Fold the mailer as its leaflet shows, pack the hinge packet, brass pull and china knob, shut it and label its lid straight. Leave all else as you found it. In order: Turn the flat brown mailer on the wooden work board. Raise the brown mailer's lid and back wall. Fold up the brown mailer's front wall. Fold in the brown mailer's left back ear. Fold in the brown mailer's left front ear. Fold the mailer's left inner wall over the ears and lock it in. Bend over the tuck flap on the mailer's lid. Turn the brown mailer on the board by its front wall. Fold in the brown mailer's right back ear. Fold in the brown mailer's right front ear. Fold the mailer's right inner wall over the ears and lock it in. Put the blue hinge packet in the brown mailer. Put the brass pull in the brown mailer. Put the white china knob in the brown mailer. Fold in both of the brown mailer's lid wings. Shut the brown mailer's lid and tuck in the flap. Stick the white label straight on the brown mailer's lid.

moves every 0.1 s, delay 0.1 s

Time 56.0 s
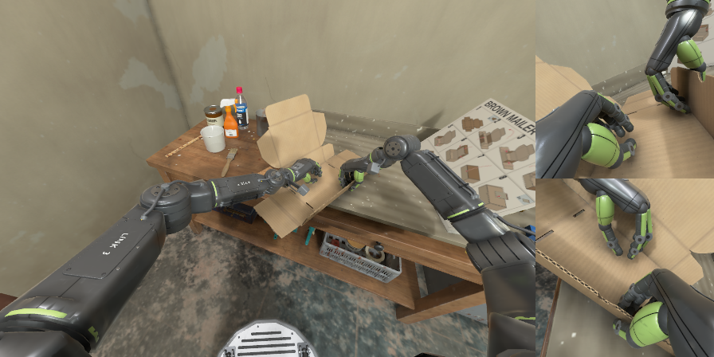C544 R575618358507599490435512575008t515533624i521556625m504555625r488551622l473553610e614582277 L551616371561575525453560435009t516464623i521439626m504439625r487439621l472437609e449575303 E498544

Ri500496500m500495500
Rt500501500i500498500m500501500r500498500l500498500
Rt501512497i499495498m500499499 Lt496535503
R500500499500500500500t502525491i499489495m500496497
Rt504532485i499484491m500492495r501495497
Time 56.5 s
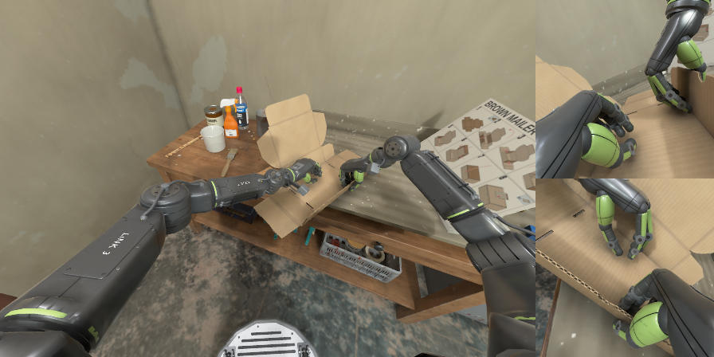C544 R575618358507599490435512575000t516537623i521552625m504552625r488550622l473551610e614582277 L551616371561575525453560435009t516464623i521439626m504439625r487439621l472437609e449575303 E498544

Rt503528487r501493497 Lt496535502
Rt503528486i500482491m501492496l500499500
Rt504528487r501494497
Rr501494497
Ri500483492
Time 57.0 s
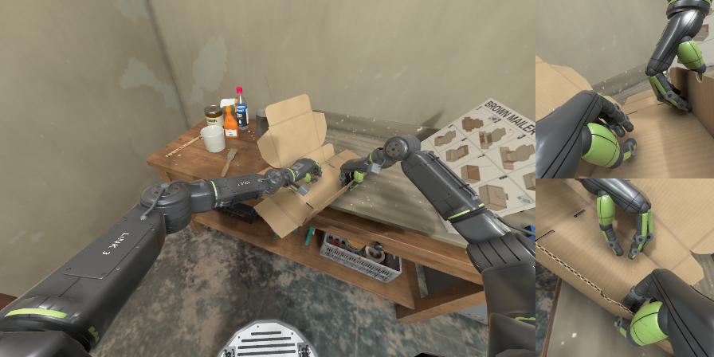C544 R575618358507599491435512575000t516538623i520551624m505552624r488550622l473550610e614582277 L551616371560575525453560435009t516464623i521439626m504439625r487439621l472437609e449575303 E498544

hold
Lt495535503
Le501512496
Lt495536502
Le501514495
hold
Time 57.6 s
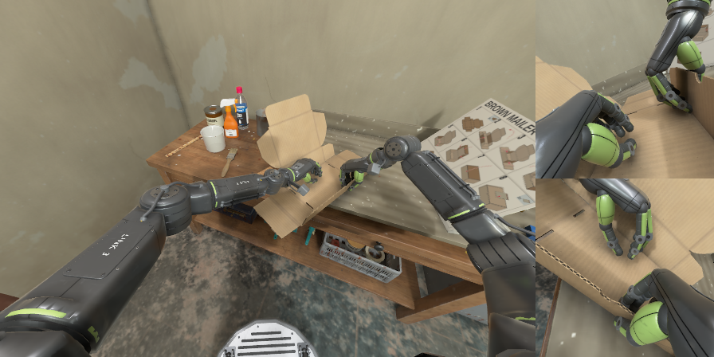C544 R576618358507599491435512575000t516538623i522551625m505552624r487550622l473550610e614582277 L551616371560576525453559435009t515464623i521439626m504439625r487439621l472437609e449577302 E498544

Le501514495
hold
hold
Le502513495
Lt497536503
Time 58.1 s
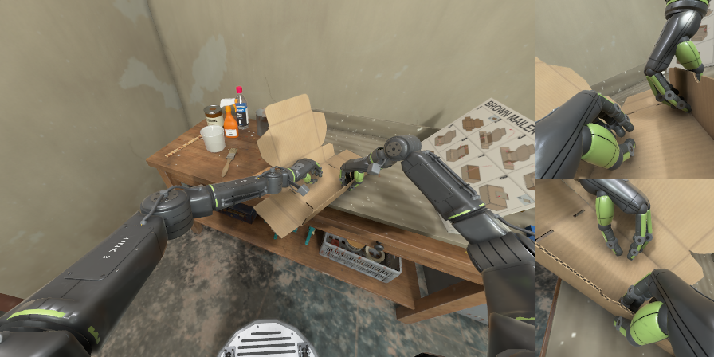C544 R575618358507599491435512575000t516538623i522551625m505551624r487550622l473550610e614582277 L551616371561576525452559435010t514464622i521439626m504439625r487439621l472437609e448580301 E498544

L498511497
Rt502528486i498484492r501493496 Lt498535503e502513494
Lt499534503
Le503515493
L498511497499499501500t499533503
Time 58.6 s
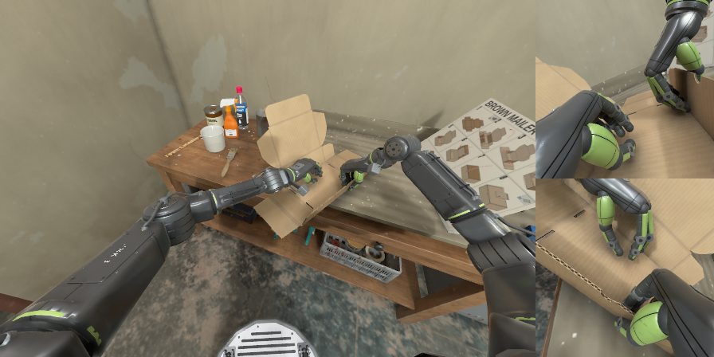C544 R575618358507599490435512575000t515538623i517551624m505552624r487550621l473550610e614582277 L551616371561575525453560435010t515465623i521439626m504439625r487439621l472437609e449584299 E498544

Rt503527487i503483492 Le503516492
Lt499532503e505517491
Le506519489
Lt499531503e508521487
Lt499530503e511522485
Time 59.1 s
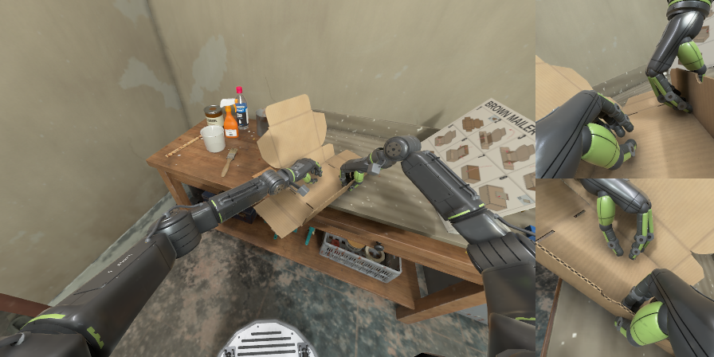C544 R575618358507599490435512575000t515538623i519551624m505551624r487550621l473550610e614582277 L551616371561575526453560435011t516465623i521439626m504439625r487439621l472437609e451593295 E498544

Le514523484
L499512495t498529504e511517487
Le506509493
Lt498529504
hold
